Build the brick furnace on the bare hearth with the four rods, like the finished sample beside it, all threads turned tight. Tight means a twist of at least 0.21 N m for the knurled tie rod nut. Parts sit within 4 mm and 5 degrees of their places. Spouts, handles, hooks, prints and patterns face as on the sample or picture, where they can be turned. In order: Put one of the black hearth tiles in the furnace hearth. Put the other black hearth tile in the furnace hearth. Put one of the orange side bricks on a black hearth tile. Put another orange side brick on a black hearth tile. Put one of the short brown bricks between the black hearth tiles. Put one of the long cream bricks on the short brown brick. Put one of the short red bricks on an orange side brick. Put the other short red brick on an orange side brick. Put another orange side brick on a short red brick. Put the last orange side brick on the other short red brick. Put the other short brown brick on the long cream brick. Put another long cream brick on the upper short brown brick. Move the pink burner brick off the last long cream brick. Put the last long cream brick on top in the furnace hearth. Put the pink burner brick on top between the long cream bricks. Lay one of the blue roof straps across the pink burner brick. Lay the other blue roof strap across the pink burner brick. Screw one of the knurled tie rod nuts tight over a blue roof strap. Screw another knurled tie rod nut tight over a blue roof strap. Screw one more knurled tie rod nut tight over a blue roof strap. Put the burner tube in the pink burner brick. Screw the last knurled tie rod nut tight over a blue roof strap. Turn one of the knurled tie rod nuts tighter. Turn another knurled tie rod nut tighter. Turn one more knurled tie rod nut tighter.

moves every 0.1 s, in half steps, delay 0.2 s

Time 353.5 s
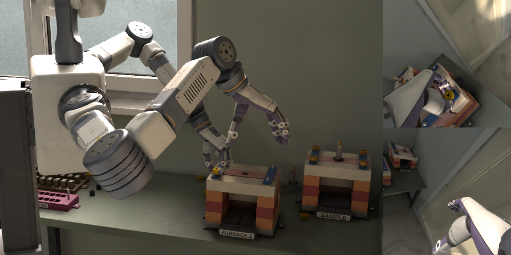C517 R537601551500600500596500526096t515488623i521606624m504606625r487607622l472604602e470591485 L523672685500600500412500547020t516471624i524436625m506436625r490458556l478458551e455575745

L502500501500528500500i499507498r500499500e501502498
L501500498500530500500
L501500498500532500500
L501498498500534500500
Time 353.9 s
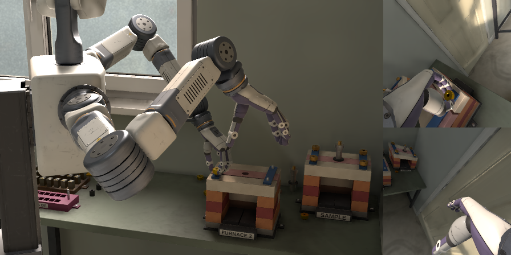C517 R537601551500600500596500526096t515488623i521606624m504606625r487607622l472604602e470591485 L523672685500600500423500564021t515472624i524436625m506436625r490457556l478458550e457570741

L500498500499534502500
L501500498499534502500
L499500497500534500500
L498498499500548500500
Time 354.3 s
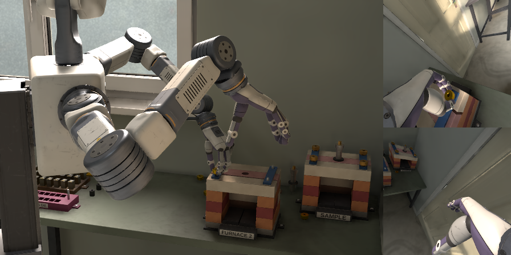C517 R537601551500600500596500526096t515488623i521606624m504606625r487607622l472604602e470591485 L523672685500600500439500580020t516472624i524436625m506436625r490457556l478458550e453582747

L500500500500572500500
L501500498500592500500e546542477
L499500497500604500500
L499500497500612500500e573520447
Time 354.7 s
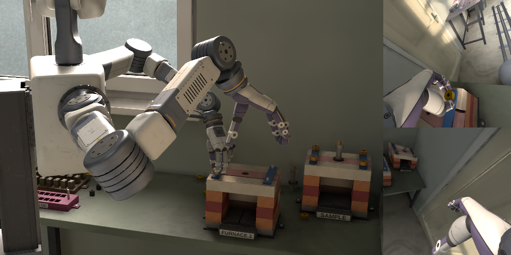C517 R537601551500600500596500526096t515488623i521606624m504606625r487607622l472604602e470591485 L523672685500600500470500595020t516471624i524436625m506436625r490457556l478458550e454592748

L499498497500616500500
L499498497502616501500e580508428
L498498499502616501500
L498498499503616499500e567496427
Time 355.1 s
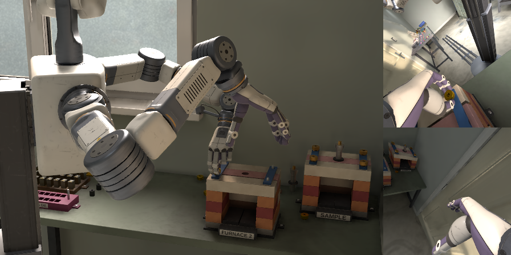C517 R537601551500600500596500526096t515488623i521606624m504606625r487607622l472604602e470591485 L523672685500600499542500591020t516471624i524436625m506436625r490457556l478458550e467597738

L498498499503618499500e559488429
L500498500503616499500
L500498500503616499500e538482446
L500498500503608499500
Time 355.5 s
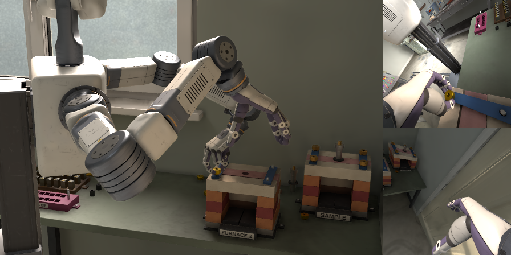C517 R537601551500600500596500526096t515488623i521606624m504606625r487607622l472604602e470591485 L523672685500600499590500543020t516472624i524436625m506436625r490457556l478458550e480597725

L500498500503582499500t498483495
L500498500503554499500e510486485
L500498500503526499500
hold
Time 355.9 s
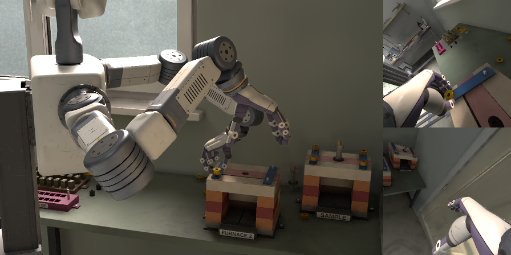C517 R537601551500600500596500526096t515488623i521606624m504606625r487607622l472604602e470591485 L523672685500600499595500470020t517471624i524436625m506436625r490457556l478458550e485595717

L499498502501502498500
hold
Lt498485496i499507498m500505498
L500498500501498498500t499493498i499503499m500503499
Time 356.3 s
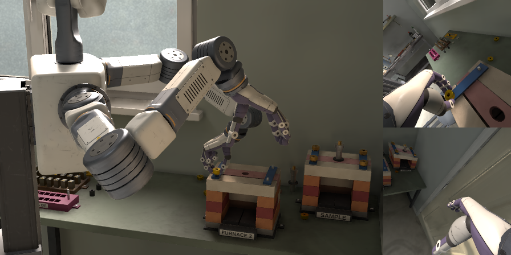C517 R537601551500600500596500526096t515488623i521606624m504606625r487607622l472604602e469590484 L523672685499600499589500454020t516471624i524435625m506436625r490457556l478458550e486593716

L500498500501494498500t500501500i500499500m500499500
L500498500504480498500t500503500i500497500m500497500
L499498502503460499500t500503500i500497500m500497500
L499500502501434498500e492508516
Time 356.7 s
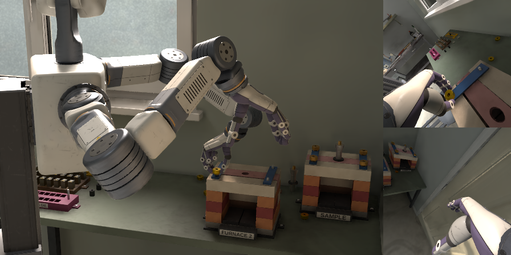C517 R537601551500600500596500526096t515488623i521606624m504606625r487607622l472604602e469590484 L523672685499600499590500457023t516473624i524434625m506435625r490457556l478458550e486594716

L501502503501408498500i500499500
L501500503500392500500m500499500
L501500503498386499500r500500503l500501501e461512556
L499500502498388499500t499500500r500502506l501502505
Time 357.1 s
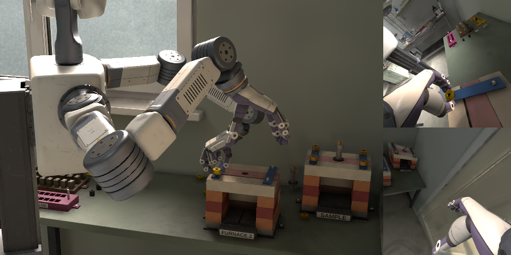C517 R537601551500600500596500526096t515488623i521606624m504606625r487607622l472604602e470591485 L523672685500600500600500506028t516475624i524432625m506432625r490457556l478458550e484595719

L499500502500388500500r500501504l500501504e444500566
L500500500500386500500r500503504l501502504
L500500500500386500500r500502503l500501504e428492570
L498500499499388497500i499500500r500502503l501501504
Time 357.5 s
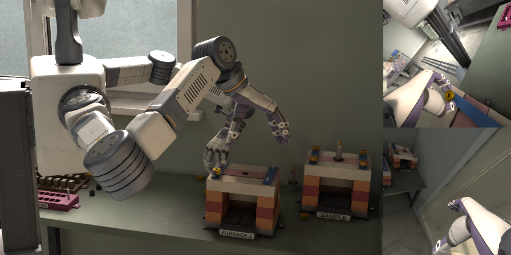C517 R537601551500600500596500526096t515488623i521606624m504606625r487607622l472604602e470591485 L523672685500600500574500567028t515475624i524432625m507432625r490458561l478460554e475598731

L497500501499388497500r500500502l500500503e418478563
L497498501499394497500r500500502
L498500499499402497500e445460533
L499500497499414497500
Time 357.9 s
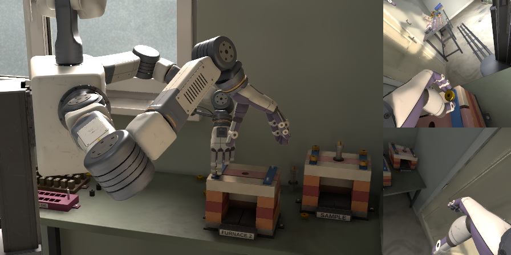C517 R537601551500600500596500526096t515488623i521606624m504606625r487607622l472604602e470591485 L523672685499600501496499600028t515475624i523431625m507432625r490460564l479461559e460595744

L501500498498434499500
L501500498498450499500
L500500500500460500500r500500501
L500500500500464500500
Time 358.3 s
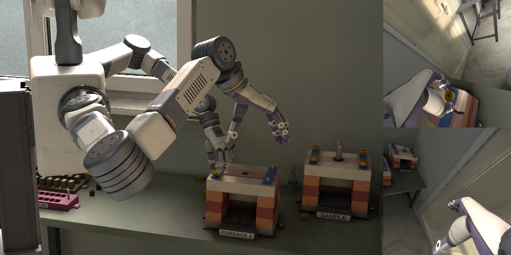C517 R537601551500600500596500526096t515488623i521606624m504606625r487607622l472604602e470591485 L523672685500600500445500583028t515475624i523432625m507432625r490460565l478461559e452587748

L500500500500464500500
L498500499499462502500e513464484
L498498496499458502500e489510510
L498500499500454500500e471560529
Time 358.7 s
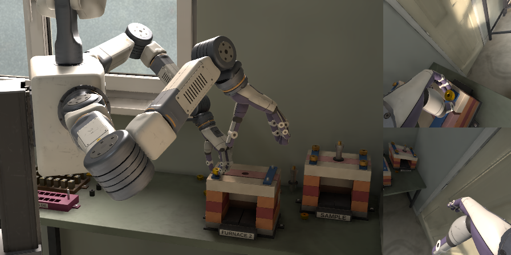C517 R537601551500600500596500526096t515488623i521606624m504606625r487607622l472604602e470591485 L523672685500600500425500566028t515475624i523432625m507432625r490460566l478461559e454577746

L501500503501450498500e468580531
L502500504501450498500
L503500502500438500500
L503500499500416500500
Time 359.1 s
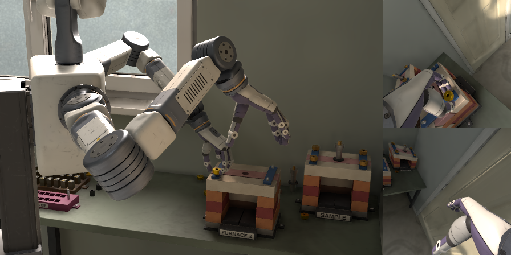C517 R537601551500600500596500526096t515488623i521606624m504606625r487607622l472604602e470591485 L522672685500600500410500544028t515475624i523432625m507432625r490460566l478461559e451584749

L501500498500398500500
L501498498501390498500e567536460
L501500498500388500500
L501500498500386500500e585528436
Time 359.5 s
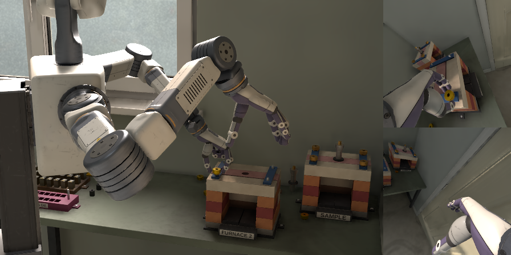C517 R537601551500600500596500526096t515488623i521606624m504606625r487607622l472604602e470591485 L523672685500600500402500482028t515475624i523432625m507432625r490460566l478461559e453595748

L501502498502386501500
L501500498502386501500e572534430
L498502499501386503500e567514431
L498502499501388503500e564478432
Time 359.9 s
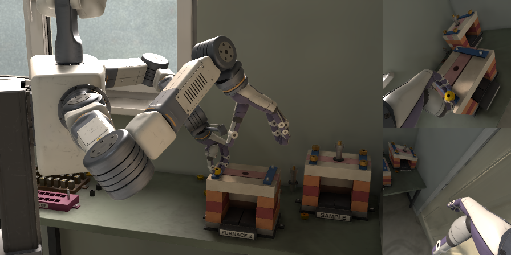C517 R537601551500600500596500526096t515488623i521606624m504606625r487607622l472604602e470591485 L523671685501600499435500424028t515475624i523432625m507432625r490460566l478461559e468601737

Re500498500 L500500500501400503500e555454438
L501500498501426503500e540450450
L500500500502452501500e525462469
hold
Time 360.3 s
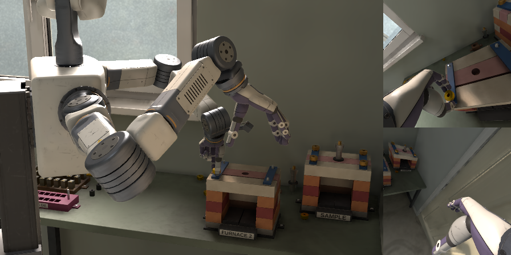C517 R537601551500600500596500526096t515488623i521606624m504606625r487607622l472604602e470592485 L523672685500600500511500401028t515475624i523432625m507432625r490460566l478461559e480599725

hold
L500500500
hold
hold
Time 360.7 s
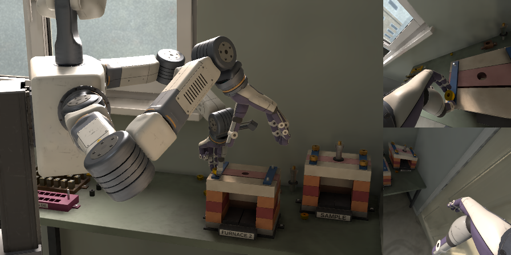C517 R537601551500600500596500526096t515488623i521606624m504606625r487607622l472604602e470591485 L523672685500600501525501403028t515475624i523432625m507432625r490460566l478461559e483595721

hold
Lt500496500i500504500m500505500
hold
L500500500500502500500t500496500i500505500m500505500
L500500500500506500500t499500500i501500500m500501500
L500500500500520500500t500494498i500502499m500504498r500499499
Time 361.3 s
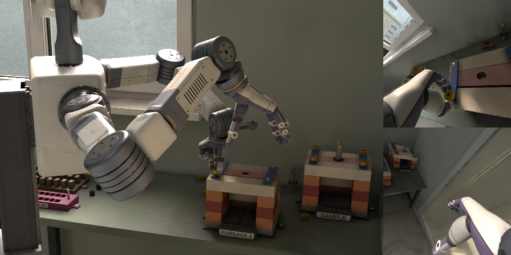C517 R537601551500600500596500526096t515488623i521606624m504606625r487607622l472604602e470591485 L523672685500600501525501403024t515473624i523434625m507434626r490460566l478461559e483595720

L500500500500536500500t501487496i499505498m499506497r500500497l501500498
L500500500500566500500t501482495i499508498m499508497e485476523
Re498496499 L500500500500594500500r500500497l501499497
L500500500498610499500t501484496m500508497r500500497e461460549
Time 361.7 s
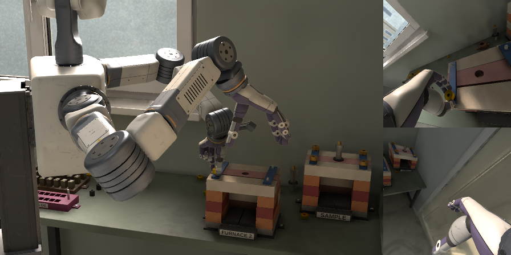C517 R537601551500600500596500526096t515488623i521606624m504606625r487607622l472604602e470591485 L523672685500600501512501401022t516472624i524435625m506435625r490460565l479461559e483594722

Re504510501 L499500502500614500500r500500497l501500498
L502500501499616502500t500485496r500500497l500500498e439464560
L500500500499614502500
L500498500500616500500r500500497l500500498e413496574
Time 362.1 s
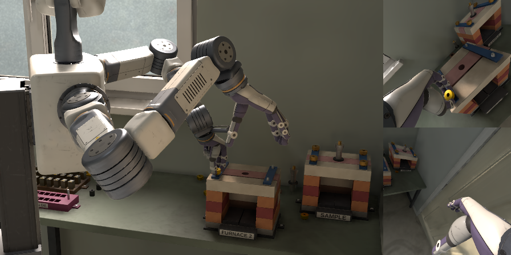C517 R537601551500600500596500526096t515488623i521606624m504606625r487607622l472604602e469590484 L523672685500600500454500411020t516471624i524436625m506436625r490460562l479460556e476587730

L500500500498614499500
L500500500498614499500t499484495r500499498l500499498e425482549
L500500500500608500500
L501500498500582500500
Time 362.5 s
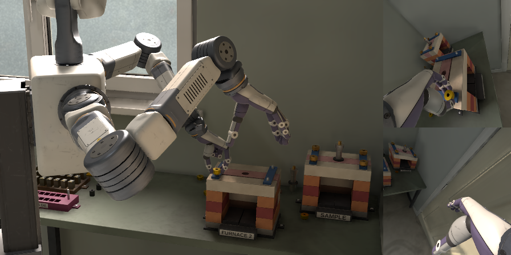C517 R537601551500600500596500526096t515488623i521606624m504606625r487607622l472604602e470591485 L523672685499600500402499480020t516471624i524436625m506436625r491460558l479460553e460585743

L501500498498550499500r499499499l500499499
L501500498498532499500e509464487
L501500498500526500500
L501500498499526502500i498507498r500498499
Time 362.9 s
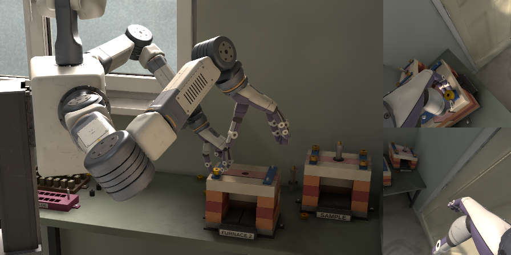C517 R537601551500600500596500526096t515488623i521606624m504606625r487607622l472604602e470591485 L523672685500600501407500537020t516471624i524436625m506436625r490459557l478459552e454578746

L501500498499526502500e518464476
L501500498500526500500e510482488
L500500500500526500500e505498496
L502500501500528500500e498514506
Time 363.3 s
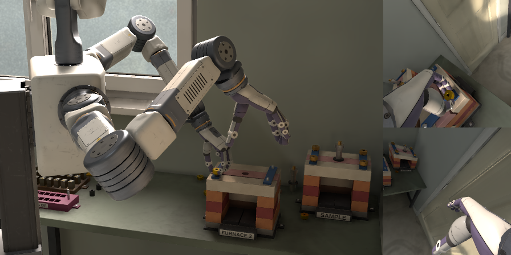C517 R537601551500600500596500526096t515488623i521606624m504606625r487607622l472604602e470591485 L523672685500600500414500551020t515471624i524436625m506436625r490458556l478458551e457570741

L503500499500530500500
L501500498500532500500
L501500498500534500500
L501500498500534500500
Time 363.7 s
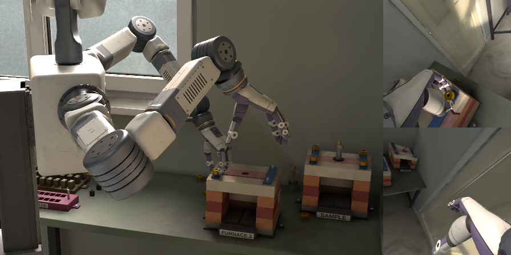C517 R537601551500600500596500526096t515488623i521606624m504606625r487607622l472604602e470591485 L523672685500600500427500568020t516472624i523436625m506437625r490457556l478458551e457572743

L501498498500534500500
L501498498500532500500
L501500498500544500500
L500500500500568500500t499484495m501506498
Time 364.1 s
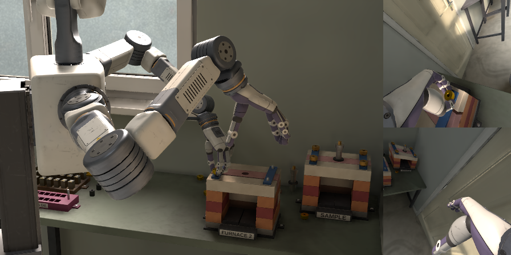C517 R537601551500600500596500526096t515488623i521606624m504606625r487607622l472604602e470591485 L523672685500600500444500583020t516472624i523436625m506437625r490457556l478458551e453585748

L500500500500592500500e543546478
L501500498500606500500
L501500498500612500500e576522447
L501500498500616500500
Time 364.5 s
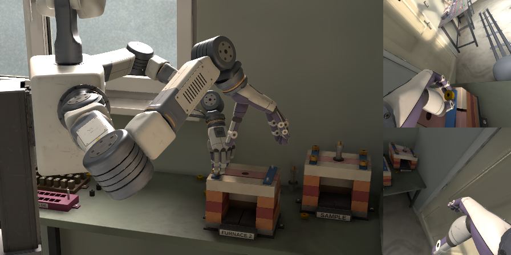C517 R537601551500600500596500526096t515488623i521606624m504606625r487607622l472604602e470591485 L523672685500600500483500599020t515471624i523436625m506436625r490457556l478458551e456593746

L501498498502616501500e580508428
L499498497502616501500
L499500497502616501500e564496427
L499500497502616501500
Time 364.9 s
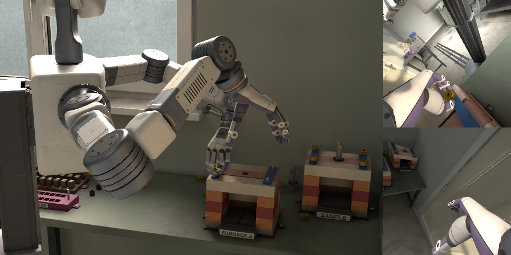C517 R537601551500600500596500526096t515488623i521606624m504606625r487607622l472604602e470591485 L523672685501600499558500582020t516471624i523436625m507436625r490457556l478458551e471597735

L498498499503616499500e549486436
L498498499503616499500
L500498500503610499500e527478458
L500498500503586499500
